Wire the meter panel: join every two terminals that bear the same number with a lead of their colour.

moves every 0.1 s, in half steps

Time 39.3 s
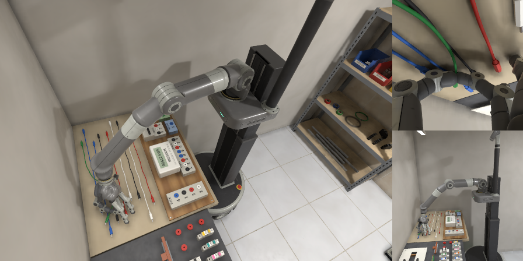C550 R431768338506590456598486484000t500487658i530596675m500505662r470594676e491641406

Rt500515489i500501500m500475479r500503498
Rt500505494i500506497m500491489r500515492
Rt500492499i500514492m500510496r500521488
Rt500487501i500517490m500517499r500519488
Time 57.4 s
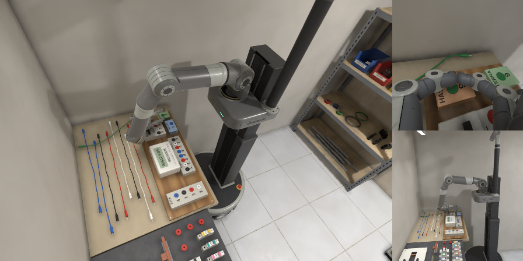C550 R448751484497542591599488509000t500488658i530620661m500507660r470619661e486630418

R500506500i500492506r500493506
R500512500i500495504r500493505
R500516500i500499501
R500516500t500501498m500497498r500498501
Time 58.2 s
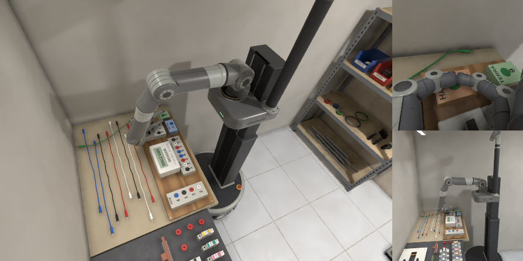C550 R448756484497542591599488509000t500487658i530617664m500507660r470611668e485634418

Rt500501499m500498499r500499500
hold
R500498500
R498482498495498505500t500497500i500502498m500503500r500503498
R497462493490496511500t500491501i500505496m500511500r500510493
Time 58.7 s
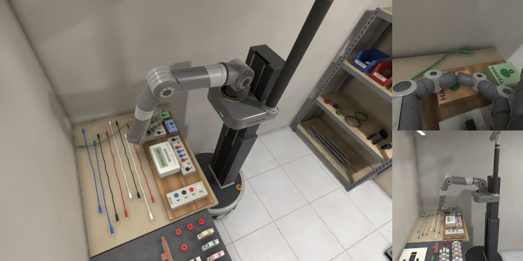C550 R447753484494544589599491511000t500486658i530616664m500509660r470612666e485632418

R492448485480492521500t500487502m500515500r500512491
R486446475467486529500t500490500m500513500r500510492
R480446464456486533500i500505495
R477450458447490536500i500504496m500503500
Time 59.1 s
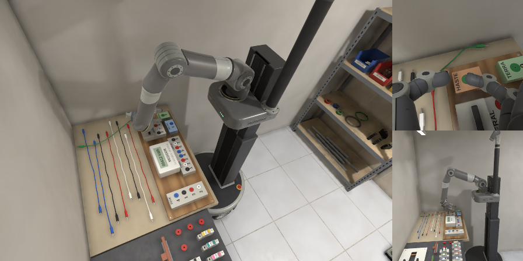C550 R444743478477560576597513519024t500475658i530621660m500523660r470623658e492608420

R472454451444494533500i500504496m500500501e541390547
R470460446441496527500i500503497m500499500e531402572
R467466444438500520500e524416589
R462470445435506514500e517432594
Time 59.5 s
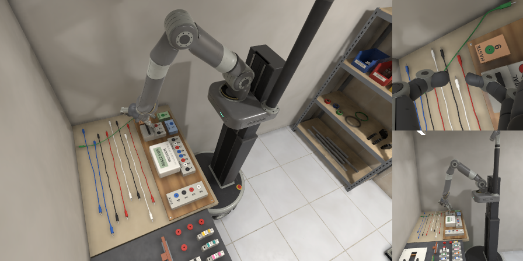C550 R436734463459583539590542505025t500474658i530619662m500523660r470624657e499586434

R460472445434508505500t500501500i500503497e512448597
R462476445439508498500e506466586
R468482458452508494500i500503497e507488519
R472488471464506494500i500503497e510506449
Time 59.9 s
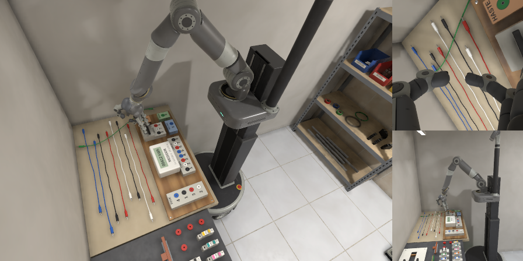C550 R430730454461592508590539484024t500475658i530618663m500523660r470624657e502578446

R473488469471504493500i500503497e505514444
R479490470473504492500e495512479
R478492476469506489500i500505496e485512508
R471492469460508481500e471520526
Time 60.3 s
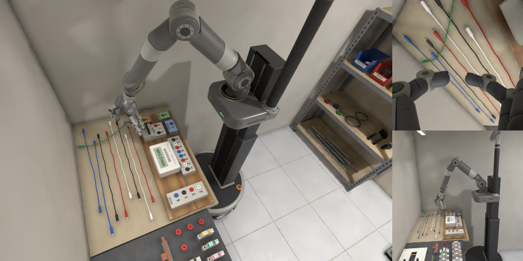C550 R425728446467594489592528472024t500475658i530616664m500523660r470624657e502581439

R468492458454508474500i500506495e460528546
R468494458454508470500i500505496e453540553
R471496465459508467500i500504496
R476500474468506472500i500503497
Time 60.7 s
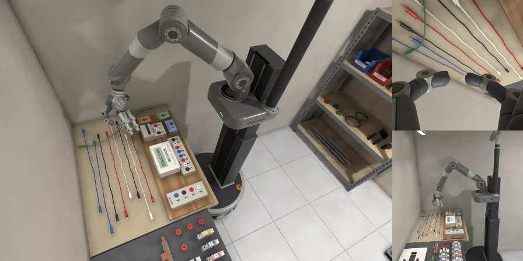C550 R419726437487591460592496461024t500475658i530622659m500523660r470624657e492589448

R483506479479502482500
R490506486487500492500
hold
hold
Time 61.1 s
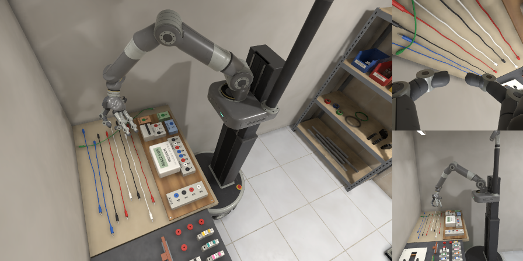C550 R417727434494587451591484461024t500475658i530624657m500523660r470624657e488595452

hold
R500500498500500500500
hold
R500500500 B503500500
B512500500
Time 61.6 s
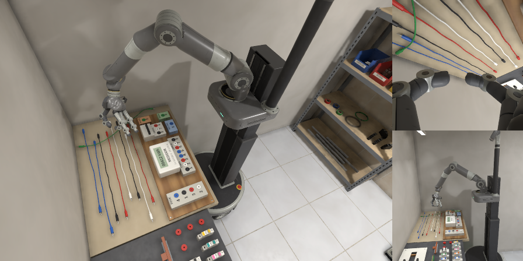C550 R417727434494587451591484461024t500475658i530624657m500523660r470624657e487595452

B523500500
B525500500
B516500500
hold
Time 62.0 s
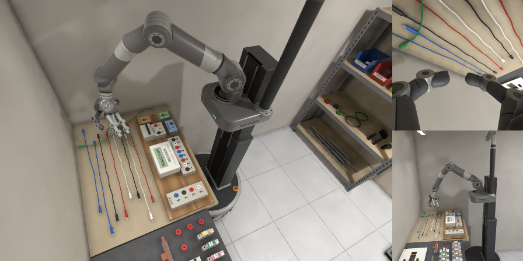C550 R408728429495587452591484461024t500475658i530624657m500523660r470624657e479595448

hold
hold
hold
hold
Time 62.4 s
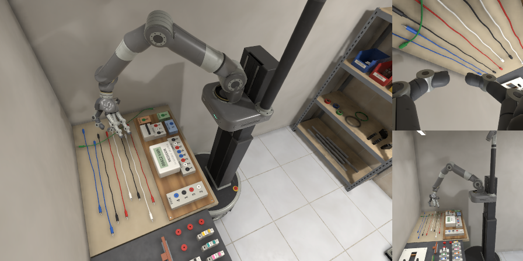C550 R409727430494587451591484461024t500475658i530624657m500523660r470624657e479595448

hold
hold
hold
R481502491
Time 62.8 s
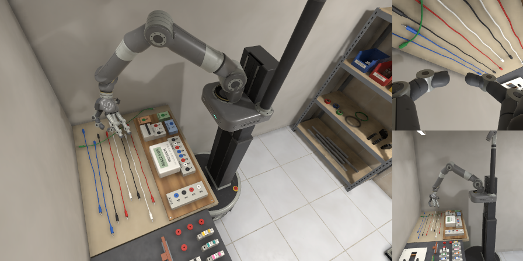C550 R409727430494587451591484461024t500475658i530624657m500523660r470624657e479595448

R460502481
R442508472
R431518466
R423536463
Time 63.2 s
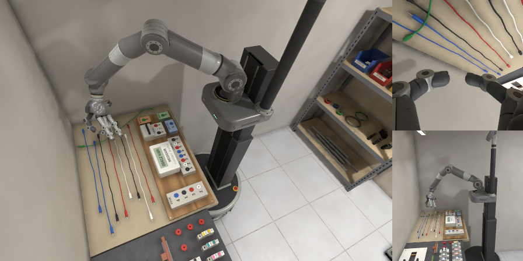C550 R399728425495587451591484461024t500475658i530624657m500523660r470624657e475604446

R423552463
R434572469
R449584477
R470584487
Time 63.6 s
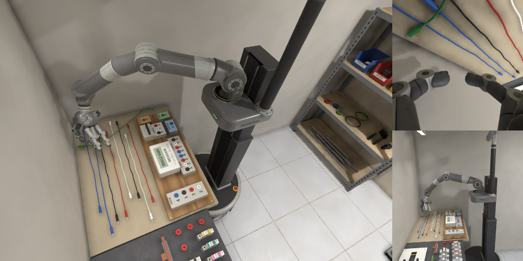C550 R382744417496587452591483462024t500475658i530624657m500523660r470624657e467627445

R483574493
R492558497
R498540500
R500520500
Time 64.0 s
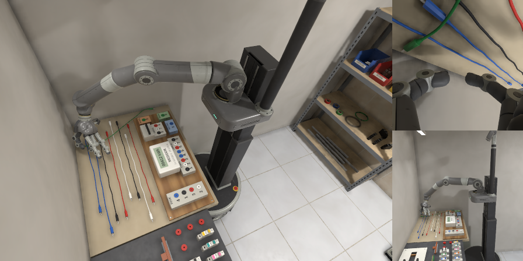C550 R380756416495587451591484462024t500475658i530624657m500523660r470624657e465640446

hold
hold
R495496507502512500500
R488492512502524498500
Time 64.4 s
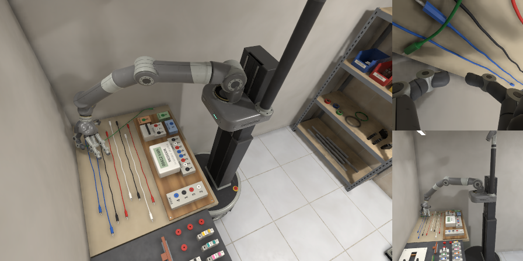C550 R380758417493587452589484458024t500475658i530624657m500523660r470624657e465640445

R483494519504534499500
R475498528504542501500
R468502535502548500500
R468506537500552500500
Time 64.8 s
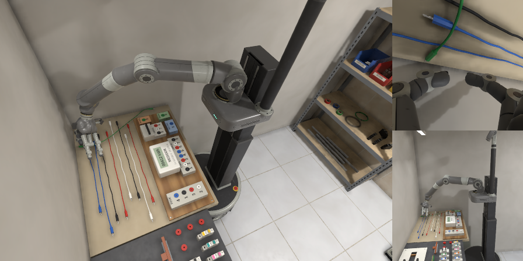C550 R374757423479588458572485432024t500475658i530624657m500523660r470624657e466635443

R470508534500548502500
R475510526499540504500
R481512517497528504500e499502504
R488514512498516502500e498506510
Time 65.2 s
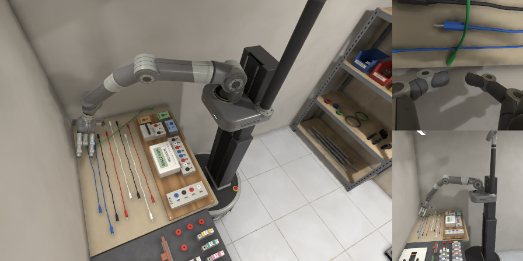C550 R368759429466587465548484414024t500475658i530624657m500523660r470624657e466635443

R495510507500508500500
hold
hold
hold
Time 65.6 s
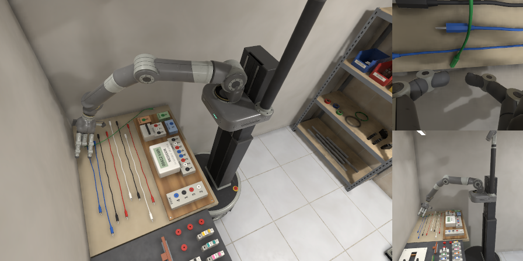C550 R367761430465587466545484412024t500475658i530624657m500523660r470624657e466636443

R500514500
R502528498500500502500
R502534498
R500530498
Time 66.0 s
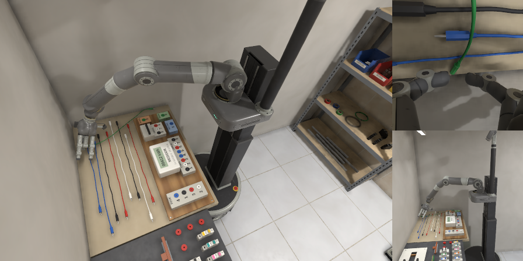C550 R367766429464587466545485412024t500475658i530624657m500523660r470624657e465640443

R500524500
R500516500
R500508500
hold
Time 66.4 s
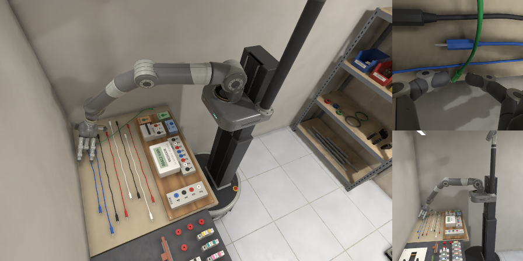C550 R367769429464587466545485412024t500475657i530624657m500523660r470624657e465643444

hold
Rt500504501m500495500
hold
R502504498t500504501m500495500
Rt500503501m500495500
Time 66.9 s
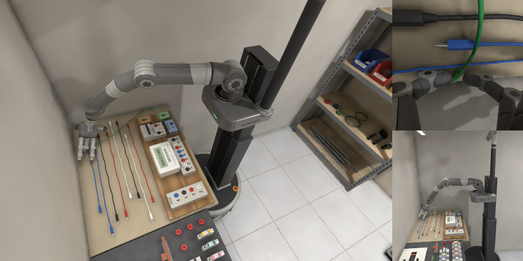C550 R367769430464587467545485412017t500479657i530624657m500518660r470624657e465643444

Rt500503501m500495500
Rt500503500m500495500
Rt500503500m500495500
Rt500501500m500495500
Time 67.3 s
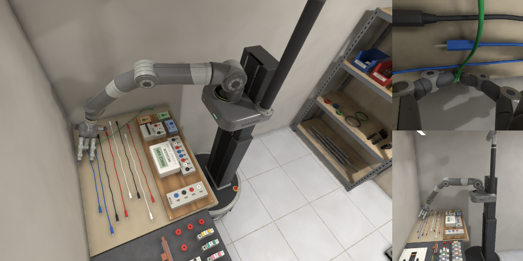C550 R367769429464587467545485412007t500482658i530624657m500513660r470624657e465643444

Rt500501499i500499501m500496497r500499501
Rt500501499i500495504r500495504
Rt500504499i500493506m500496498r500493506
Rt500504499i500492506m500495498r500492506
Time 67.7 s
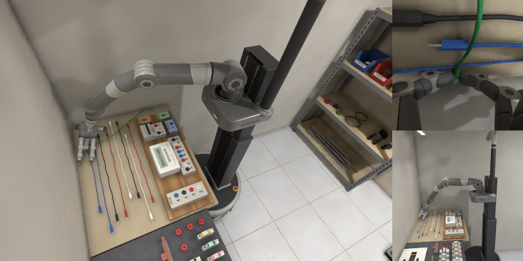C550 R367769429464587467545485412005t500483657i530620661m500511659r470620661e465643444

Rt500504499i500492506m500494498r500492506
Rt500505498i500492506m500493496r500493505
Ri500493505m500492496r500493505
Ri500493505m500491495r500493504
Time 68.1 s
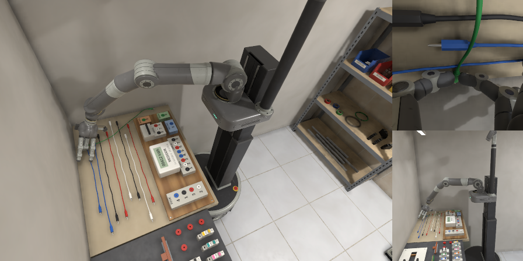C550 R367769429464587466545485412005t500483658i530613666m500511660r470611667e465643444

Rt500506497i500493504m500490495r500494504
Rt500507497i500493504m500489495r500494503
R500502502i500492505m500488494r500495503
R500496502t500508496i500492505m500487493r500495503
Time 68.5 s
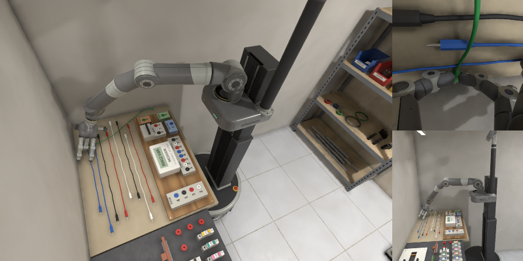C550 R368769429464587466545484412004t500483658i530611667m500511660r470604671e465643444

R500490502t500509495i500492505m500486492r500495503
R500486500i500492505r500495502
R500482500i500492505r500496502
R500478500t500507496i500493504m500490494r500496502
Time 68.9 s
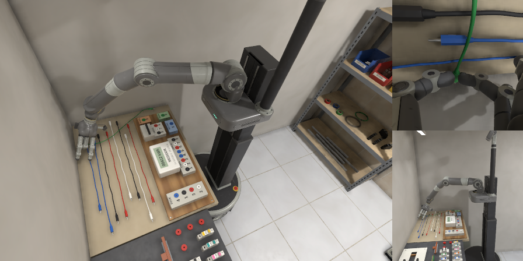C550 R368767429464587466545484412004t500483658i530603673m500511660r470598675e465640443

R500482500t500505497m500493496r500497502
hold
hold
Ri500499500r500499500
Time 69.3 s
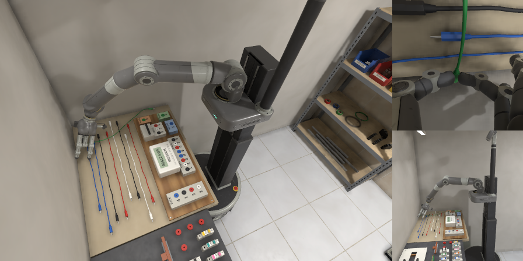C550 R367764429464587466545485412004t500483658i530597676m500511660r470595677e466638443

R500498500
hold
Ri500498500
hold
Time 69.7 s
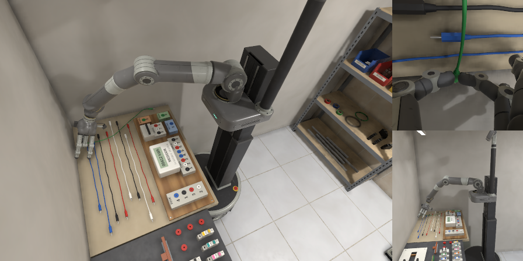C550 R367764429464587466545485412004t500483658i530596676m500511660r470594677e466638443

R501492504t500507496i500501499m500490494r500503499
R504476511t500509495m500487492r500502499
R509458518502498500500i500501500m500486492
R513444522506494501500r500499500
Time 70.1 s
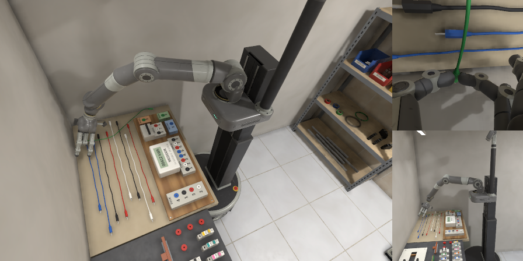C550 R369759432464587467545485412004t500483658i530596675m500511660r470596676e466633443

R512432526512486502500i500499501
R514426529520478503500t500511494m500484490
R516424527526472502500t500513493m500481488
R514424525528468503500t500514491m500479486
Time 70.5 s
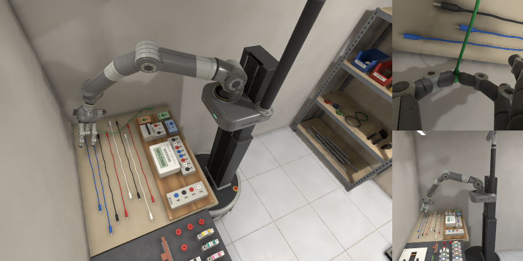C550 R372743438466590473559498419004t500483659i530595676m500511660r470595676e470618440

R513424522530466501500t500516490i500499500m500476484
R513426522533464499500t500517489m500474482
R513426520533462499500t500518488m500473480
R511428518533460497500
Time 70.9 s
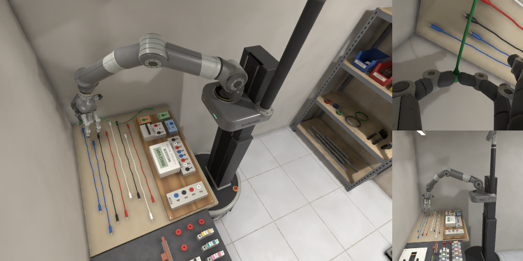C550 R375726443471595486579516440004t500483659i530594676m500510660r470595676e476608433

R511426518533458495500
R509426518532458493500e521472483
R510426516532458493500
R510426516530458491500
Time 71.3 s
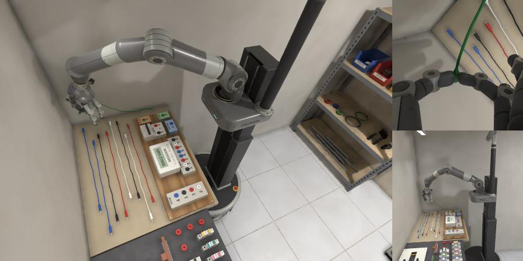C550 R377712447476597499592522469004t500483659i530594676m500510660r470595676e481601428

R510426514528460488500
R508426513528460488500
R508424513527460486500
R506420511525464486500
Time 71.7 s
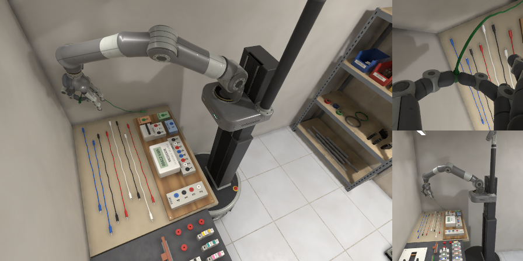C550 R379695450482598513598518504004t500483659i530594676m500510660r470595676e485597426

R507420509523466485500
R507420509521468485500
R506418511518472487500
R507416509514476488500
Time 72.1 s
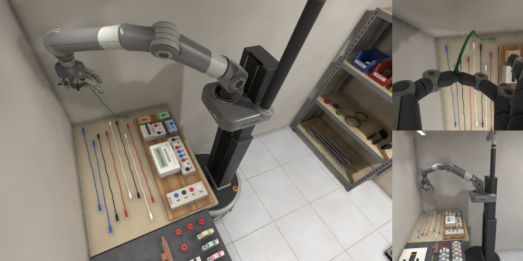C550 R381675453488596526594503534004t500483659i530594676m500510660r470595676e487593426

R507418507510484491500
R505428507
R503444505
R502458502e501490516
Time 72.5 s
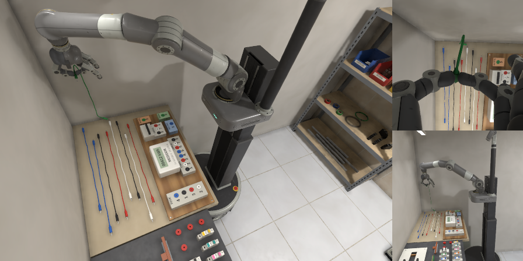C550 R383659455489595529591498541004t500483659i530594676m500510660r470595676e488590429

R500474502t500516490i500499501m500477485r500498501
R502490502t500512492i500495502m500482489r500495502
Rt500509494i500496502m500487492
Ri500499500r500499501
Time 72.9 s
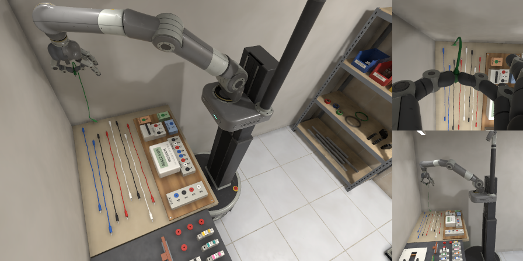C550 R383656455490595529591498540004t500483659i530591678m500510661r470591677e489589430

Ri500502499r500502499
hold
hold
hold
